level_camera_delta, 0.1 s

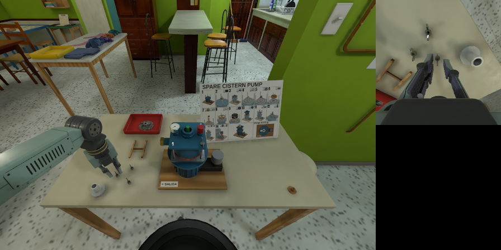R -306 545 309, 0 100 0, -71 0 -70, 23. Base. Head 0 43. Camera 594, 0 68 73, 100 0 0

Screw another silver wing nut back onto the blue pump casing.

R501519500500501500500 B500500500
